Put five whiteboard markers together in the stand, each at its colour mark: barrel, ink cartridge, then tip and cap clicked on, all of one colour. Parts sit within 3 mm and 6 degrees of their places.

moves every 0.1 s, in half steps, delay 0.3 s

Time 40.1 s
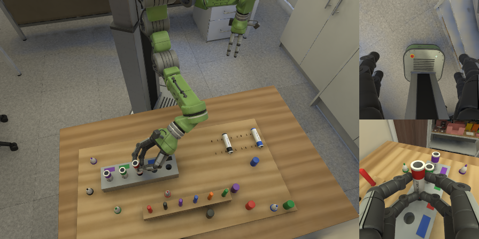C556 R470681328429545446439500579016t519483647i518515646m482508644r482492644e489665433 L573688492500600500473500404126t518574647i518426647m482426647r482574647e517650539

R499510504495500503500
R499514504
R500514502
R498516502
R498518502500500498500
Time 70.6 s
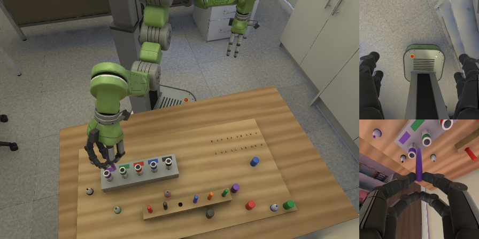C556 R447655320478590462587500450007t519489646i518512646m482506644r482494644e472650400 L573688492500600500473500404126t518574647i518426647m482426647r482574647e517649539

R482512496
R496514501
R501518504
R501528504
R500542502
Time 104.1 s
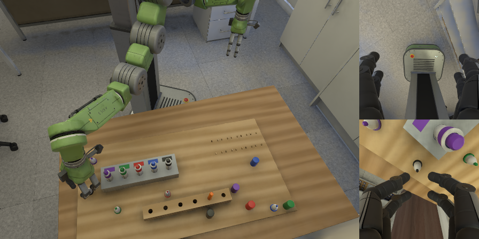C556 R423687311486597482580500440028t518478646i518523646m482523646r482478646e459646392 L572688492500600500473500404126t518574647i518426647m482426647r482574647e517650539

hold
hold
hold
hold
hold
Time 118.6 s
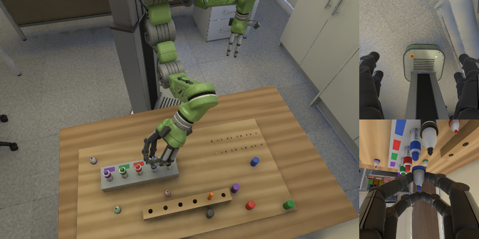C556 R480668327441569458559501419012t518486646i518514646m482507643r482496643e495664416 L572688492500600500473500404126t518574647i518426647m482426647r482574647e517649539

hold
R497498503
R495502503i501482492
R495504503498500502500
R497508503
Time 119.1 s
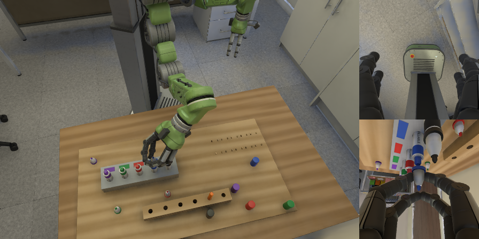C556 R479669327441569459558502419012t518486646i518514646m482507643r482496643e494664416 L573688492500600500473500404126t518574647i518426647m482426647r482574647e517649539

R500512502
R498522502
R498528502i501482492
R497532503i501482492
R499530504i501482492
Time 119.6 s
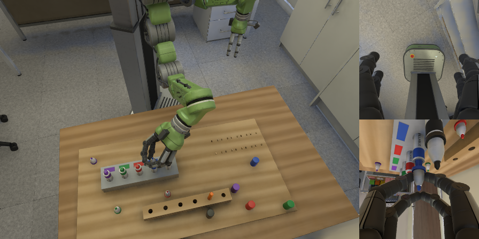C556 R479672327440568458558501419012t518486646i518514646m482507643r482496643e494666418 L573688492500600500473500404126t518574647i518426647m482426647r482574647e517649539

R499526504i501483493
Ri501484494
Ri500482493
hold
R500518502t501509496i500487495m500492496r500507496
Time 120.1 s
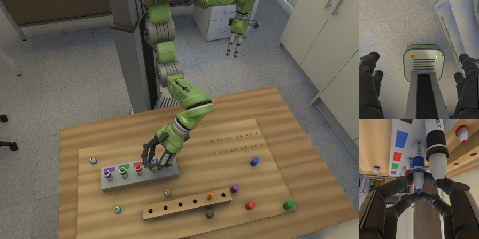C556 R478676328440568457558500419010t518487646i518513645m482507643r482496643e493667419 L572688493500600500473500404126t518574647i518426647m482426647r482574647e517649539

R500506502t500503499i500495499m500497499r500502499
R500496502t500499500i500501500m500501500r500499500
R500492502t500499500r500499500
R500490502t500499500i500502500m500502500r500499500
R499478504t500498500i500502500m500502500r500498500
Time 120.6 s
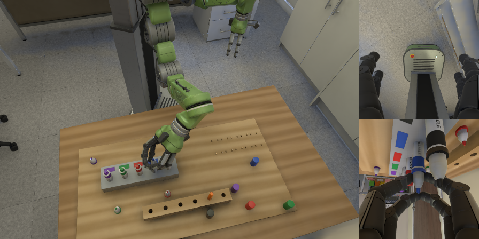C556 R479675327440568458558501419013t517485646i518514645m482508644r482495643e493667419 L573688493500600500473500404126t518574647i518426647m482426647r482574647e517650539

R497460503500498500500t500495500i500506500m500507501r500492501
R498440500510488500500t501494500i500507501m500510502r500487502
R499430496522472501500i500505501m500510502r500487502
R500428490539450501500m500507502r500491502
R502434484549432501500
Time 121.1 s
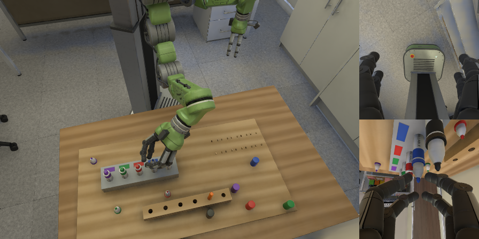C556 R479668327442569458561503421024t518480646i518520646m482515645r482487645e494664416 L573688492500600500473500404126t518574647i518426647m482426647r482574647e516649539

R504436481552420504500
R506440481552414506500m500501500r500499500
R509440477550410507500r500499500
R510440474546408506500
R512444466542408505500
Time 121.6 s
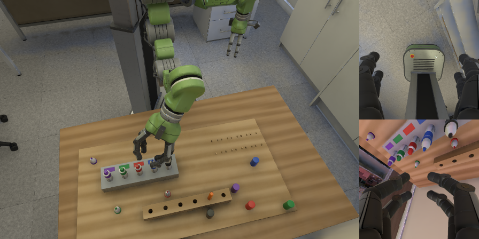C556 R481652323464585462593528475028t518478646i518522646m482522647r482479646e491647405 L573688492500600500473500404126t518574647i518426647m482426647r482574647e517649539

R515454462536410504500
R520478459530416505500
R523504462526420504500
R526532475526414504500
R525550489526406504500
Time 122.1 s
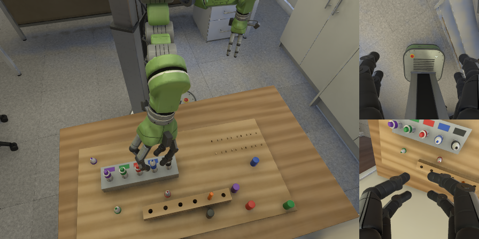C556 R485640314485596475577527558028t518478646i518522646m482522647r482478646e488623393 L573688492500600500473500404126t518574647i518426647m482426647r482574647e517649539

R522560503524402503500
R519560508522402503500
R513558513518400500500
R511560515518400500500e498490502 Le500502498
R504560517517400498500e498502498
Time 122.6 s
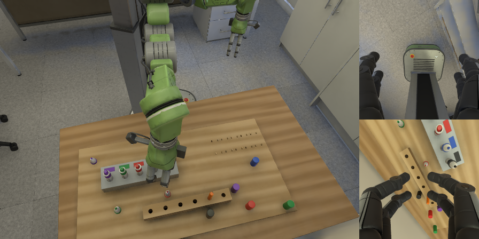C556 R492652311496599491508510599028t518478646i518522646m482522647r482478646e488618389 L573688492500600500473500404126t518574647i518426647m482426647r482574647e516649539

R502558517515400497500e499516494
R498560516513400497500e498524491
R497558514512400494500e500522492
R493560511512400494500e498520489
R490560508510400494500e499526487 Le500498498
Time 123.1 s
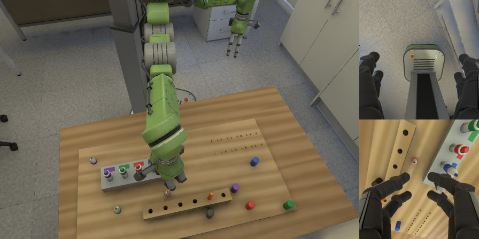C556 R493668315499600505427496568028t518478646i518522646m482522647r482478646e487620388 L573688492500600500473500404126t518574647i518426647m482426647r482574647e517650539

R490560506508408494500e500520490
R491560504508420494500e500524492 Le500496500
R493550503505448495500
R495540503501474496500
R497520503
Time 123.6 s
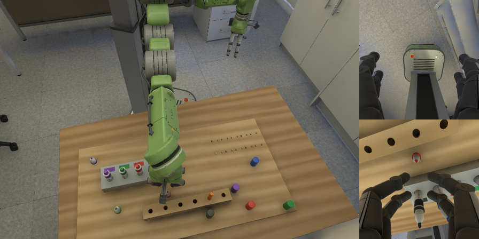C556 R492685316497599513400498491028t518478646i518522646m482522647r482478646e487625385 L573688492500600500473500404126t518574647i518426647m482426647r482574647e517649539

hold
hold
R500498502
hold
R498500500
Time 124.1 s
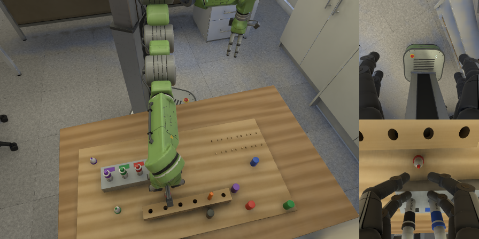C556 R491690317497599514402500479028t518478646i518522646m482522647r482478646e487628385 L573688492500600500473500404126t518574647i518426647m482426647r482574647e516649539

R499508496
R500520492
R502532492500498500500
R501534494
R500532498
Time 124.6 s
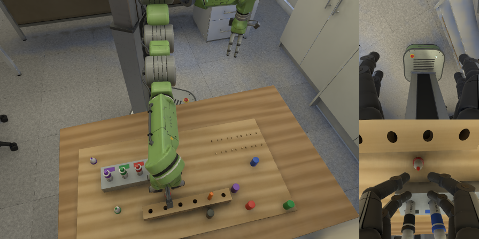C556 R491693315497599514402500480028t518478646i518522646m482522647r482478646e487629384 L573688492500600500473500404126t518574647i518426647m482426647r482574647e516649539

R500524500t500502500i500498500m500497500r500502500
Rt500508500i500492500m500495500r500508500
Rt500505500i500496500r500504500
R499496504t500505500i500495500m500495500r500505500
Rt500504500i500496500m500495500r500505500
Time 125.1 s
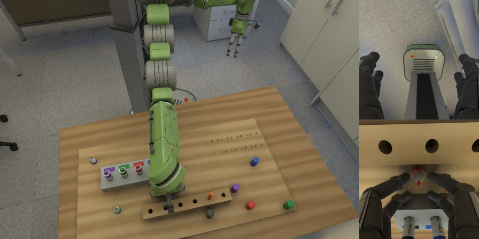C556 R492700314497599514402500479023t518481646i518520646m482520647r482480646e488631382 L573688492500600500473500404126t518574647i518426647m482426647r482574647e516649539

R500496502t500502500i500498500m500498500r500502500
R498494502t500504498i500493497m500494497r500506497
R498478502500502500500t500509496i500486494m500488495r500512495
R498458502t500512495i500481492m500484493r500516493
R497430497500506500500t500512495i500483493r500511495
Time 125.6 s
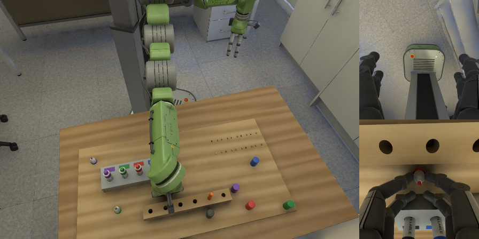C556 R492699314497599514402500479015t518485647i518516647m482514646r482487646e488631382 L573688492500600500473500404126t518574647i518426647m482426647r482574647e516649539

R489410493500512500500t500514495i500482493m500490496r500509496
R478394487500516500500
R469394485500518500500
R454404494500518500500t500510495i500484493m500494497r500507497
R442424511502516500500t500506497i500489496m500499500r500501500
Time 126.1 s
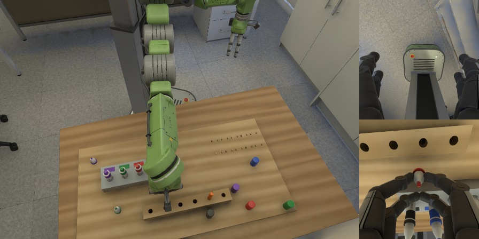C556 R490681312498599513401500486012t518487646i518515646m482506643r482494643e486621381 L573688492500600500473500404126t518574647i518426647m482426647r482574647e516649539

R435450543502514500500i500490497m500500501
R433474569500512500500t500508497i500489496m500498499r500502499
R440502585500510500500t500509497i500487495m500495498r500505498
R450520583502508500500t500510496i500484494m500493497r500507497
R468532560504506501500t500512495i500482493m500492496r500508496
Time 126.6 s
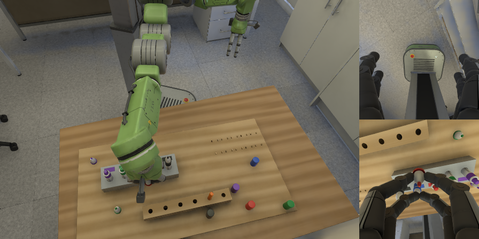C556 R476665318500599513400500500013t518486646i518515646m482507644r482493644e479612386 L572688492500600500473500404126t518574647i518426647m482426647r482574647e516649539

R482534535t500513494i500481491m500490495r500510495
R493524515502502500500t500511496i500484494m500493497r500507497
Rt500507497i500490496m500499499r500501499
Rt500505498i500492497m500501500r500499500
hold
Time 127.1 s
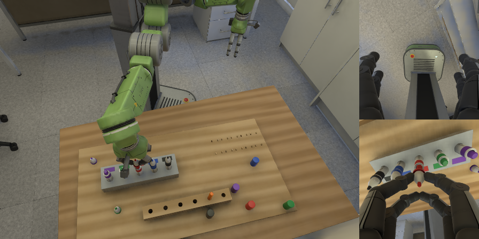C556 R468671330501599514400500505012t518486646i518514646m482506643r482494643e476619398 L573688492500600500473500404126t518574647i518426647m482426647r482574647e517649539

Rt500506498
hold
R500500502
R500504502499500504500
R500506502
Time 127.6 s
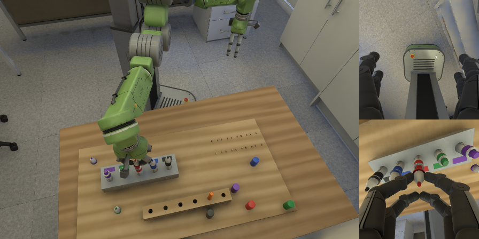C556 R468671331500599514400500505013t518486646i518515646m482508644r482493643e476619398 L573688492500600500473500404126t518574647i518426647m482426647r482574647e517649539

R500510502
R500516502
R500526502
R499532504
R499534504
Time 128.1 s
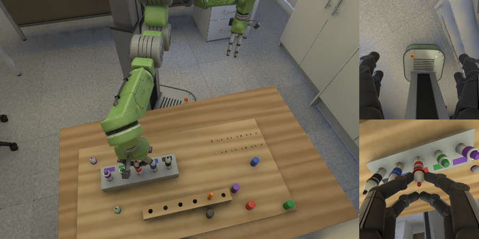C556 R468674330499599514400498505013t518486647i518515646m482508644r482493643e477621398 L573688492500600500473500404126t518574647i518426647m482426647r482574647e517649539

R499526504t500507498i500491497m500498500r500502500
R499522504t500508497i500489497m500496499r500504499
Rt500509497i500487497m500494498r500505498
Rt500510496i500485495m500493497r500507497
Rt500511496i500483494m500492496r500508496
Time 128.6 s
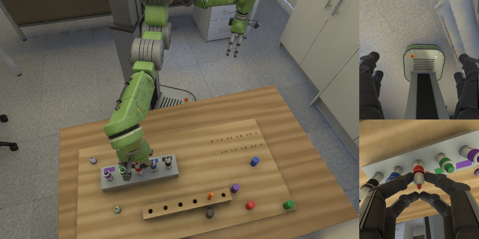C556 R468678330498599512400498505012t518486646i518514645m482507644r482493644e477625398 L573688493500600500473500404126t518574647i518426647m482426647r482574647e517649539

R499514506t500506498i500491497m500496498r500504498
R499500506t500499500i500500501m500501500r500499500e499500496
R499494504i500501500e499498494
R500492502t500498500i500502500m500502500r500498500e499498494
R499484504t500498500i500502500m500502500r500498500e499492496
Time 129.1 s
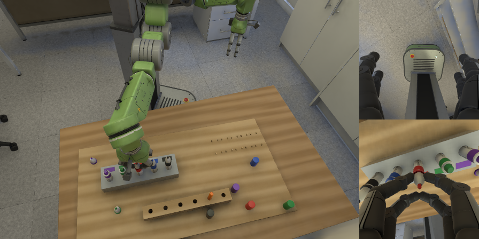C556 R468678330498599512400498505013t518486646i518515645m482507644r482493643e477625398 L573688493500600500473500404126t518574647i518426647m482426647r482574647e517650539

R499468506t500497500i500503500m500503500r500497500e499486496
R499454504500506502500t500494500i500507500m500511501r500489501e499480496
R502448500497520503500m500512502r500488502e501478496
R503450497493542505500i500503500m500510502r500490502e500486500
R504456493488566506500i500501501m500506502r500494502e500496502
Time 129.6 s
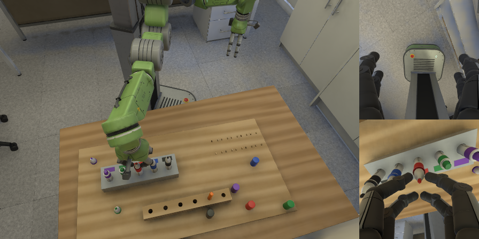C556 R468672330498599514400498507022t518481646i518519646m482512644r482488644e477622398 L573688492500600500473500404126t518574647i518426647m482426647r482574647e516649539

R502466484487584505500e500508498
R499468475484594507500
R493478466485596505500e499504487
R491488459483598504500
R486502454481598502500e497518479 Le500498500
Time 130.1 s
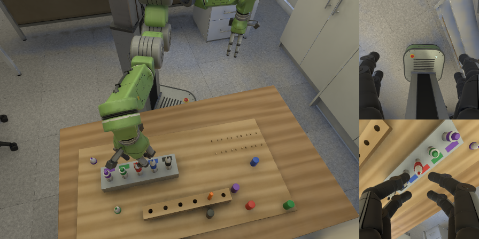C556 R469662326499600504422496562029t518478646i518523647m482522647r482478646e477622397 L573688492500600500473500404126t518574647i518426647m482426647r482574647e517650539

R484510453481598502500
R484514455480598499500
R481518457478598497500
R479522458478600497500
R478524460479598495500
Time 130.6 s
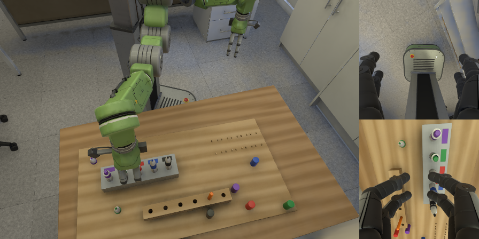C556 R466662314495599491498509600029t518478646i518523647m482522647r482478646e476627391 L573688492500600500473500404126t518574647i518426647m482426647r482574647e517649539

R477526464475598494500
R477528468473598494500
R476528470473596492500
R475528474471596491500
R476530478469596491500
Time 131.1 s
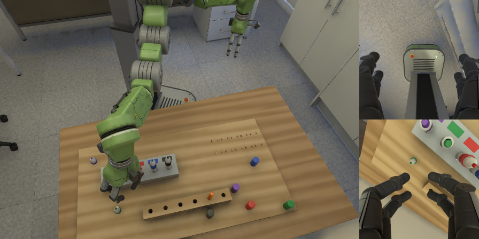C556 R460669303486597480575524562029t518478646i518523647m482522647r482478646e476639387 L573688492500600500473500404126t518574647i518426647m482426647r482574647e516649539

R477532483468596489500
R478532489468594489500
R479534493466594488500
R482536498463588490500
R485536501465580490500
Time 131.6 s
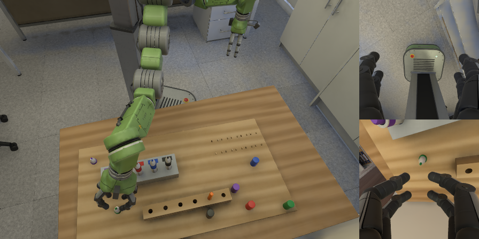C556 R454678297473592472595521478029t518478646i518523647m482522647r482478646e477646387 L573688492500600500473500404126t518574647i518426647m482426647r482574647e516649539

R491534504473564492500
R493534503481542496500
R495526503490522498500
R497512503496508499500
R500500502
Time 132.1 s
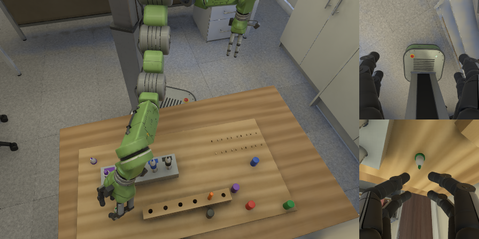C556 R450687296461587470564502423029t518478646i518523647m482522647r482478646e479652389 L573688492500600500473500404126t518574647i518426647m482426647r482574647e516649539

hold
hold
hold
R494510499
R491522496
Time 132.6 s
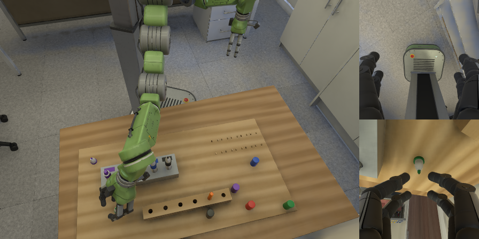C556 R450689296460587470561500421029t518478646i518523647m482522647r482478646e479653390 L573688492500600500473500404126t518574647i518426647m482426647r482574647e516649539

R489530495
R491532496498500500500
R494530499
R497526503t500502500i500497500m500497500r500502500
Rt500507500i500492500m500495500r500508500
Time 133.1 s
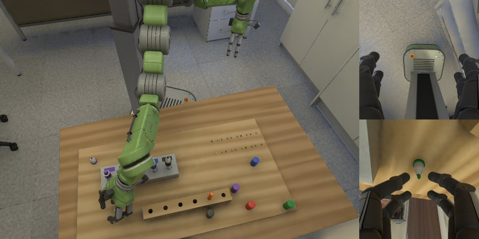C556 R448695295460587470561500421029t518478646i518523647m482522647r482478646e478653390 L573688492500600500473500404126t518574647i518426647m482426647r482574647e516649539

R500500502t500509500i500495500m500495500r500505500
R498494502t500504500i500495500m500495500r500505500
Rt500504500i500495500m500495500r500505500
Rt500502500i500496499m500496499r500504499
R500494502t500507497i500489496m500491496r500509496
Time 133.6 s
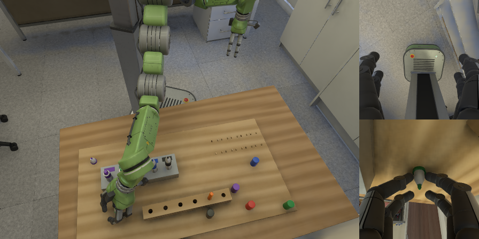C556 R448698294460587469561500421016t518485646i518517647m482517647r482483647e478654390 L573688492500600500473500404126t518574647i518426647m482426647r482574647e516649539

R500482502t500512495i500483492m500485493r500515493
R501466506t500513494i500482492m500486493r500514493
R502446517t500514495i500481492m500490496r500510496
R503430531500500498500
R506420546498500498500
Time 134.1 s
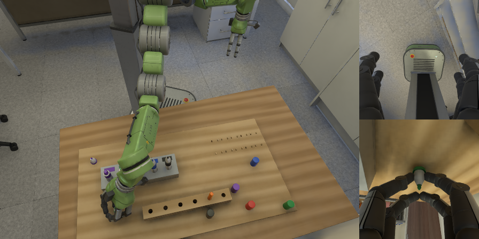C556 R448695295460587469561500421012t518486646i518515646m482506643r482494642e478654390 L573688492500600500473500404126t518574647i518426647m482426647r482574647e516649539

R509420561t500513494
R510428574
R511434578t500512495i500483493m500492497r500507497
R512450574m500493497
R510464566500502498500t500511495
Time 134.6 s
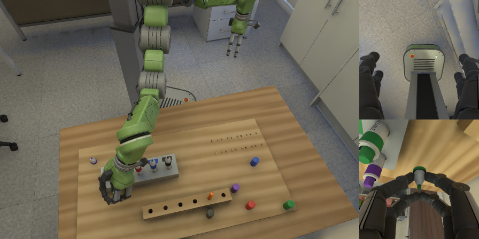C556 R450676307461586468561498421012t518487646i518515646m482506643r482494643e479656396 L573688492500600500473500404126t518574647i518426647m482426647r482574647e516649539

R507486549i500484494r500507497
R503500531m500494497r500506497
R501504515502500500500
R501502506
hold
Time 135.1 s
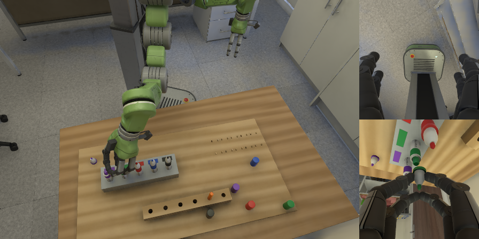C556 R453669321462587468561497421012t518487646i518515646m482506643r482494643e480659404 L573688492500600500473500404126t518574647i518426647m482426647r482574647e517649539

hold
R497498503502500502500i500483493m500493497r500507497
R497498503503500505500
R500502502503500507500
R500506502
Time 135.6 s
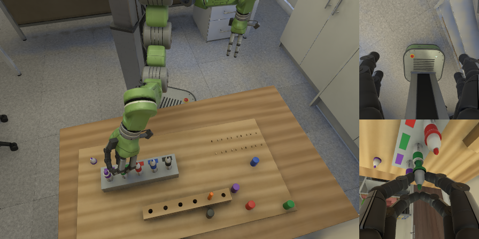C556 R453670322461587469561499421012t518487646i518515646m482506643r482494643e480659405 L573688492500600500473500404126t518574647i518426647m482426647r482574647e517649539

R499510504
R499512504
R498522502
R498530502
R500532502
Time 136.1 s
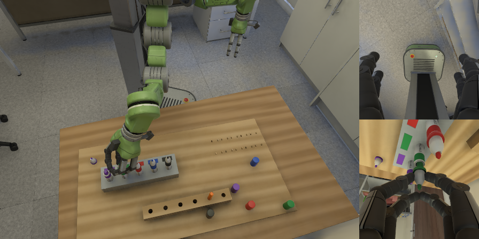C556 R453672322459586470561501421012t518487646i518515646m482506643r482494643e481660406 L573688492500600500473500404126t518574647i518426647m482426647r482574647e517649539

R499530504
R499528504t500512495i500482493m500491496r500508496
Ri500481493r500509496
hold
hold
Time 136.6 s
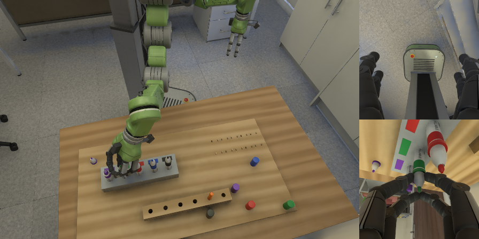C556 R453676322459585468561500421011t518487646i518514645m482506643r482494643e481663407 L573688493500600500473500404126t518574647i518426647m482426647r482574647e517649539

R498510502t501507498i500490497m500495498r500505498
R498498502t500501500i500500501m500499500r500500501
R498496502t500499500i500501500m500501500r500499500
R498492502t500499500i500501500m500502500r500498500
R499480504t500498499i500501499m500502499r500498499
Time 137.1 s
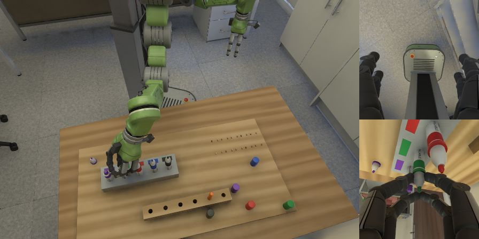C556 R453676322459586469561501421013t518486647i518515646m482506644r482494644e481662407 L573688493500600500473500404126t518574647i518426647m482426647r482574647e517649539

R499464504t500497500i500502500m500503500r500497500
R497444505t500493499i500508500m500511501r500489501e499470485
R490434508500498500500t500494500m500512502r500488502
R476440513500496500500t501496500i500504500m500510502r500490502
R462460522500496500500i500500501
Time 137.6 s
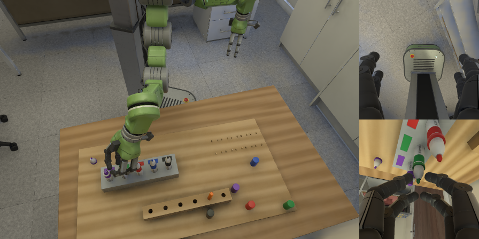C556 R453669322459586470561501421022t518481646i518519646m482512644r482489644e481659405 L573688492500600500473500404126t518574647i518426647m482426647r482574647e516649539

R443488534500496500500m500503501r500497501
R429516543500494498500r500498501
R422540546500494498500m500501501
R425554542500492498500
R429568541500492500500
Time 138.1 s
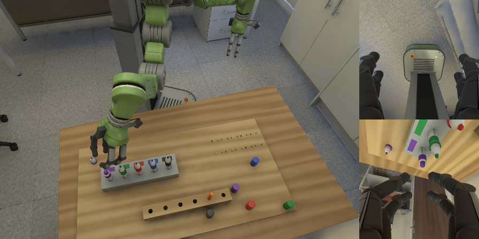C556 R442663329461586468564501424029t519477646i518523647m482522646r482478646e475658408 L573688492500600500473500404126t518574647i518426647m482426647r482574647e516649539

R436572537500494500500
R448574531500494500500
R459570526498494500500
R475558519
R488540509500498500500
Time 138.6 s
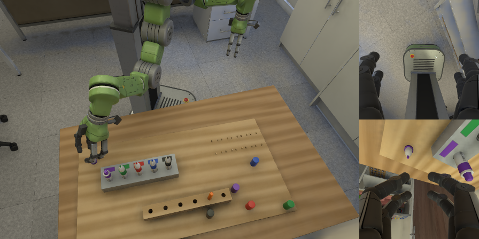C556 R424680338464587466569500428029t519477646i518522647m482522647r482478647e470667420 L572688492500600500473500404126t518574647i518426647m482426647r482574647e516649539

R497520503
hold
R500498502
hold
R498500502
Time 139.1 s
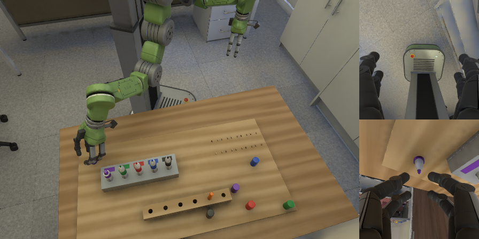C556 R421689340465587465571500429029t519477646i518522647m482522647r482478647e471671424 L572688492500600500473500404126t518574647i518426647m482426647r482574647e516649539

R496510499
R493522494
R493530494
R493534494500502500500
R497530497
